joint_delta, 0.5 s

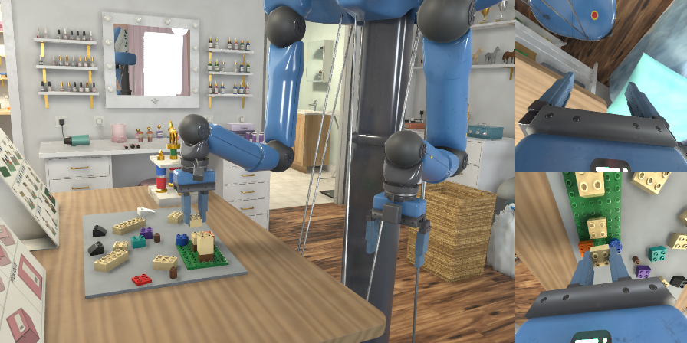R joints 5 -4 118 -1 -115 110, 395 -245 85, -1 -1 -100, 91 -42 0, 30. L joints 1 -29 136 0 -107 -1, 250 219 78, 0 0 -100, 0 100 0, 94. Torso joints 713. Base. Camera 1091 535 424, -75 -62 -20, -64 77 3

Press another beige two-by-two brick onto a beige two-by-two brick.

R437525474503503609470 L501500500500500499500 B500500500
